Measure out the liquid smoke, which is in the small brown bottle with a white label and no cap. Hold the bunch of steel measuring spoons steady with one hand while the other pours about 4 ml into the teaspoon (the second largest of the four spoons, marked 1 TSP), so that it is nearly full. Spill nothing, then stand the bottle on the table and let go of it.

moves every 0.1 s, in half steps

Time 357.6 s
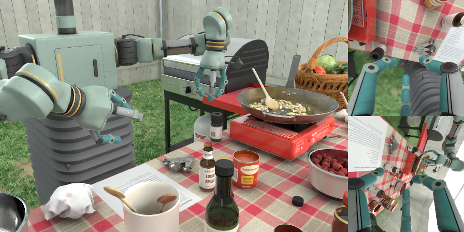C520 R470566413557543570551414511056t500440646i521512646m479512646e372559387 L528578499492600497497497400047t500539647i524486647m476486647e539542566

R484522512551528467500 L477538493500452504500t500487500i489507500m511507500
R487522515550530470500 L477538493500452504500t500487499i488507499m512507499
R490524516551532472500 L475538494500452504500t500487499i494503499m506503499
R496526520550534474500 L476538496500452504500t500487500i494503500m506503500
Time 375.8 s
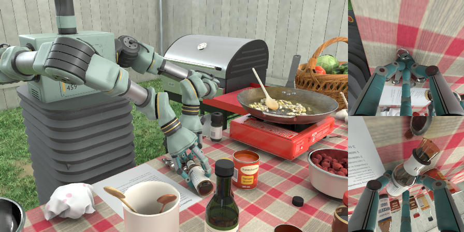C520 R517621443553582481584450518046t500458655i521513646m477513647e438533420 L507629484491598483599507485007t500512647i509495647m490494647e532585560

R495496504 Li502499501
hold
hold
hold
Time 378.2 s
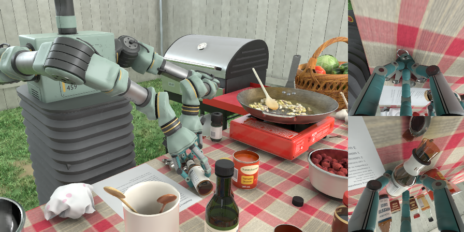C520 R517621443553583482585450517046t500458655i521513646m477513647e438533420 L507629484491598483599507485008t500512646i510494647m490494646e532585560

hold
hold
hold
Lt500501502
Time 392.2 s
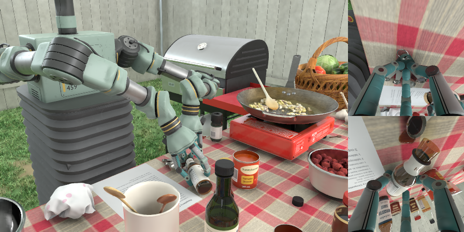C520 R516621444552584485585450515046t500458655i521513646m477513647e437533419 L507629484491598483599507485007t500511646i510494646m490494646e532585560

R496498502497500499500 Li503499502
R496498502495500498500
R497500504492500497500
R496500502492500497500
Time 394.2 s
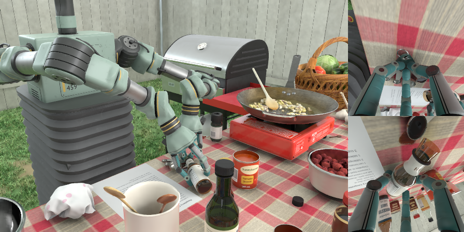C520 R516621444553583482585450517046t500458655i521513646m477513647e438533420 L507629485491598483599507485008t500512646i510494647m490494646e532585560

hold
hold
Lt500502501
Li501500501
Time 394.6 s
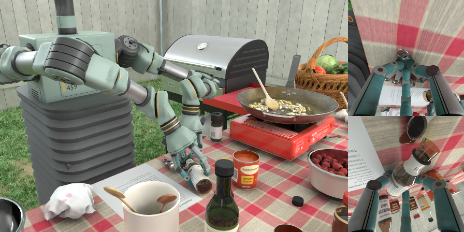C520 R516621444553583482585450517046t500458655i521513646m477513647e438533420 L507629484491598483599507485009t500512646i512493647m490494646e532585560

Li500500501
hold
hold
Li500501500
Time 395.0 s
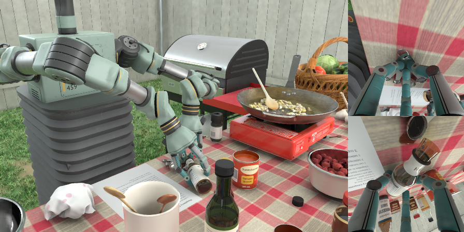C520 R516621444553583482585450517046t500458655i521513646m477513647e438533420 L507629485491598483599507485008t500512646i511493647m490494646e532585560

hold
hold
hold
hold
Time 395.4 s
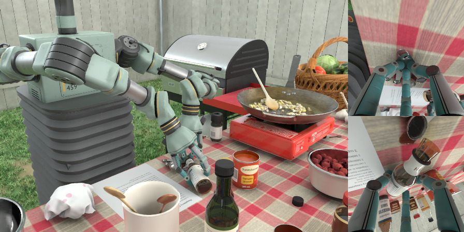C520 R516621444553583482585450517046t500458655i521513646m477513647e438533420 L507629484491598483599507485008t500512646i511494647m490494646e532585560

Li499501499
hold
R497496499504500500500
R496492497510500502500e496496495
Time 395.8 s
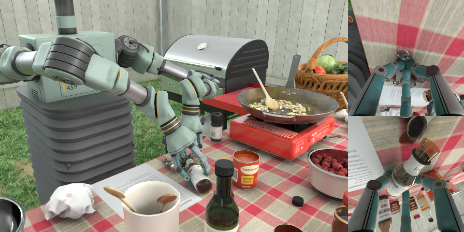C520 R516621444553583483585450517046t500458655i521513646m477513647e437533420 L507629485491598483599507485008t500512646i510494647m490494646e532585560

R497488495518502505500
R499482494524500509500
R499476494531500510500 Lt500501501
R500468496536502510500 Li499501500m500500501
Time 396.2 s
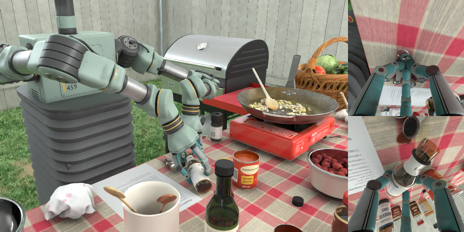C520 R516619444548587495587452509046t500458655i521513646m477513647e435532417 L507629484491598483599507485008t500512647i510494647m490494646e532585560

R502456495536510510500
R504448494535520508500
R503450492535528508500 Lm500499500
R501458493534534506500 Li499502499
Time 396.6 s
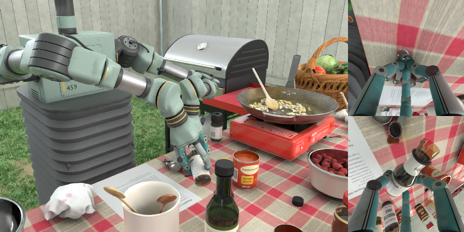C520 R517612443544589507589456490046t500458655i521513646m477513647e432530414 L507629485491598483599507485008t500512647i510494647m490494647e532585560

R497468495536534505500
R497474493535534503500
R497480493536534501500 L496496500
R497482495538534500500 L496490500
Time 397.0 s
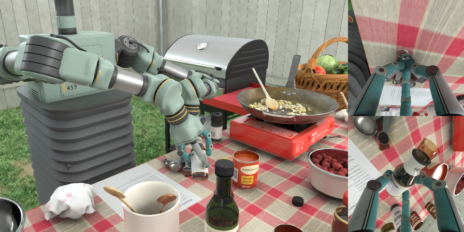C520 R517608442545588517586463464046t500458655i521513646m476513647e428531411 L507628485491598483599507485007t500512647i510494647m490494647e532585560

R496486495537534498500 L497484499
R496486495538532495500 L498480501i501500500
R494490496537532494500 L498476501t500499500m500501500
R496492495536532492500e476516478 L496474502t500499499i501499500
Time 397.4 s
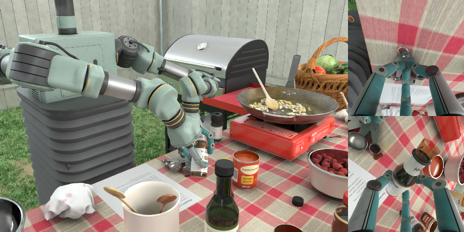C520 R517607441550583525577470444046t500458655i521513646m476513647e424534407 L507626485491598483599507485008t500512647i510495646m490494647e532584560

R496494495536532492500e476520478 L496462502i500499500
R496496495535532490500 L494448505
R496500495534532488500 L488434512
R496504495535532486500 L480426518
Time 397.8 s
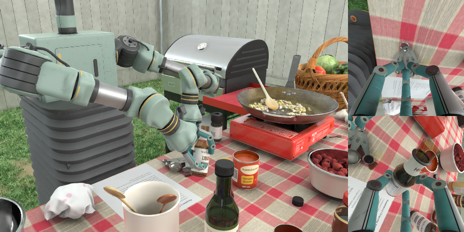C520 R518606441561573531562480424046t500458655i521513646m476513647e420536403 L506618486491598483599507485007t500511646i510494646m490495647e534580559

R497508495534532484500 L472424529
R498512496534532484500 L465428534
R497514499531526485500e489528490 L466436536
R497514504526522485500e471576476 L470446534
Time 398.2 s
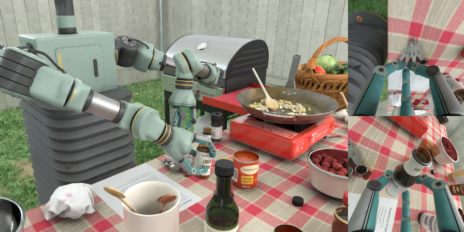C520 R518608440572562532547491412046t500458655i521513646m476513647e418536402 L501606491491598483599506485007t500511646i510494646m490495647e536575559

R498518501522520485500 L473454531
R500522496521520483500 L474458524
R505526491519518484500 L475462523
R506530490518516487500 L483472515
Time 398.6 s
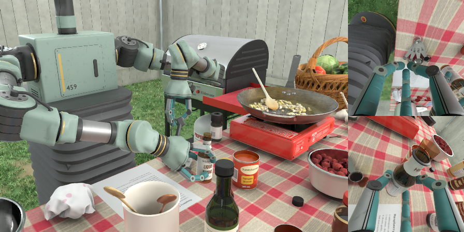C520 R519613439580552531537498407046t500458655i521513646m476513647e410557397 L498600495491598483599506485007t500511646i510494646m490495647e537571559

R507530492515512489500
R505526496509508491500
R501522497
R499518498503502496500
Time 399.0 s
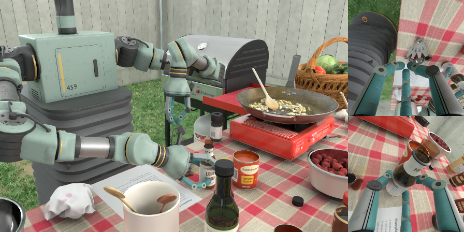C520 R521617438583547530533502406046t500458655i521513646m476513647e407569398 L497599496491598483599507485007t500511646i510494646m490495647e537570559

R497514499
R496508502
hold
hold
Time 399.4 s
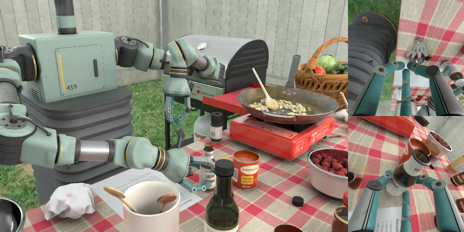C520 R521619438584546530533502406046t500458655i521513646m476513647e407571399 L497599496491598483599507485007t500511646i510494646m490495647e537570558

hold
hold
Rt500497499i500499500m503499499
Rt500478497i501498501m505498499
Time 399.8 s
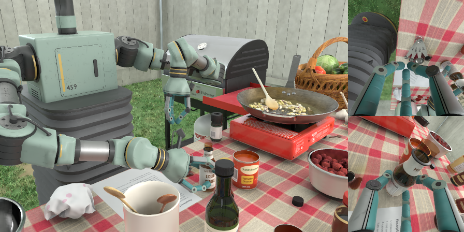C520 R521619438584546530533502406048t500455655i521513646m477513647e407571399 L497599496491598483599507485007t500511646i510494646m490495647e537570558

Rt500485496m507497498
Rt500487495m507497498
R498498501t500484494i499500500m504498499
Rt500483495m500499500
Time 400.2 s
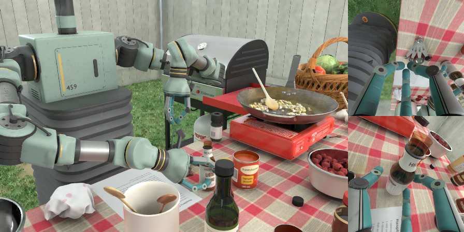C520 R521619438584546530533502406059t500432649i522512647m483511645e407571399 L497599496491598483599507485007t500511646i510494646m490495647e537570559

Rm495501501
R497498504t500496499i500501499m491502502
Rm488503502
Rm489502502
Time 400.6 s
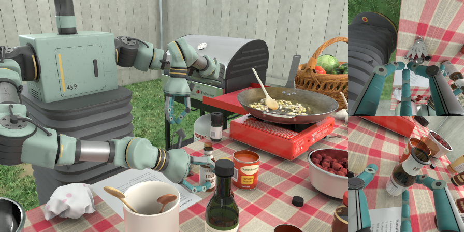C520 R521619438584546530533502406070t500425647i522513647m473513648e407571399 L497599496491598483599507485007t500511646i510494646m490495647e537570559

Rm499500500
Ri499499500m505499499
Ri499498500m507499499
Rm505499499
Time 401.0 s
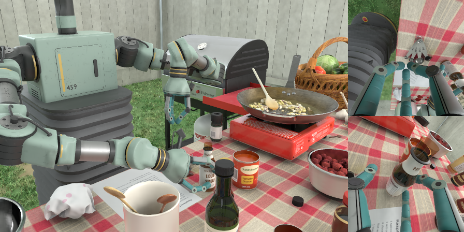C520 R521619438584546530533502406069t500425647i521512647m476513647e407571399 L497599496491598483599507485007t500511646i510494646m490495647e537570559

R496496497i499497500
R494494492
R490490487
R485488487i499500500
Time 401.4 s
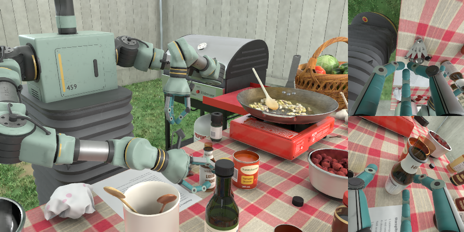C520 R520619436584546530533502406066t500425647i521510647m478513647e407570399 L497599496491598483599507485007t500511646i510494646m490495647e537570559

R479484488i500502500m501500500
R470480488t500504500
R458474487t500509500
R445464482t500511500
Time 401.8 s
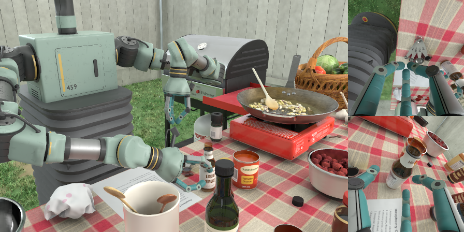C520 R517616434584546530533502405063t500430647i521512647m479513647e403568396 L497599496491598483599507485007t500511646i510494646m490495647e537570558

R432452479t500509500
R427442477t500506500
R432432479
R446424484e453430476
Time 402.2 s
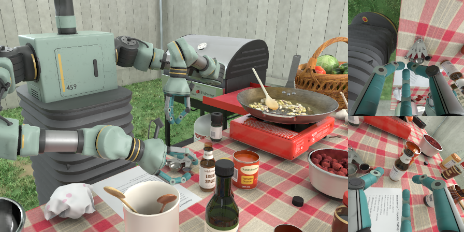C520 R505607430584546530532502405057t500439647i521512647m479513647e392563391 L497599496491598483599507485007t500511646i510494646m490495647e537571559

R460426490t500501500e467428482
R473436495e481436489 Le498506496
R484456499e490454494
R491474500
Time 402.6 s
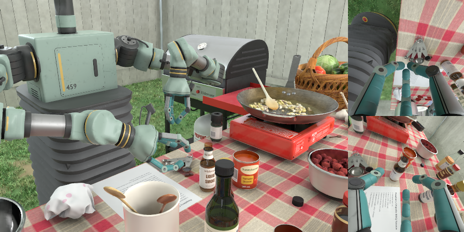C520 R501598429584546530533502406057t500440647i521512647m479513647e387553388 L497599496491598483599507485007t500511646i510494646m490495647e537571558

hold
hold
hold
hold
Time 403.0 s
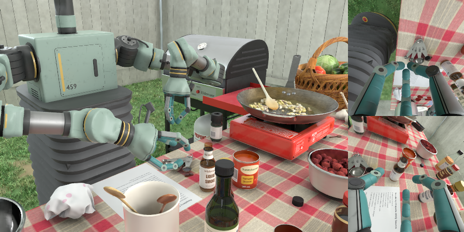C520 R500596429584546530533502406057t500440647i521512647m479513647e387551388 L497599496491598483599507485007t500511646i510494646m490495647e537571558

hold
hold
R500496504
hold
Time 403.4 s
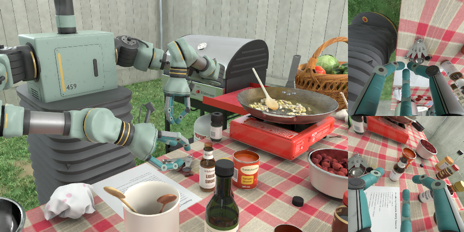C520 R501596429584546530533502406057t500440647i521512647m479513647e387551388 L497599496491598483599507485007t500511646i510494646m490495647e537571558

hold
hold
R496498502
hold
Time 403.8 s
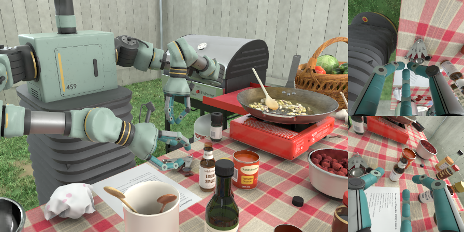C520 R501596429584546530533502406057t500440647i521512647m479513647e387552388 L497599496491598483599507485007t500511646i510494646m490495647e537571558

hold
hold
hold
hold
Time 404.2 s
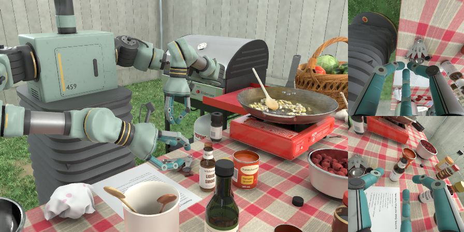C520 R501596429584546530533502406057t500440647i521512647m479513647e387552388 L497599496491598483599507485007t500511646i510494646m490495647e537571558

hold
hold
hold
hold
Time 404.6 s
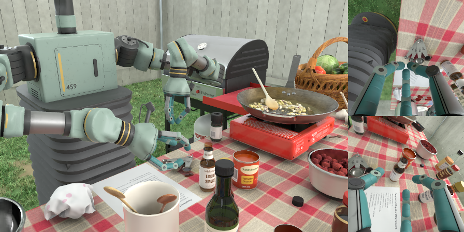C520 R501596429584546530533502406057t500440647i521512647m479513647e387552388 L497599496491598483599507485007t500511646i510494646m490495647e537571558

hold
hold
hold
hold
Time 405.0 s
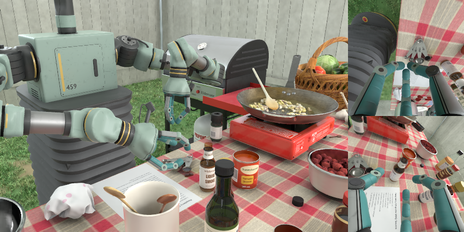C520 R501596429584546530533502406057t500440647i521512647m479513647e387552388 L497599496491598483599507485007t500511646i510494646m490495647e537571558

done
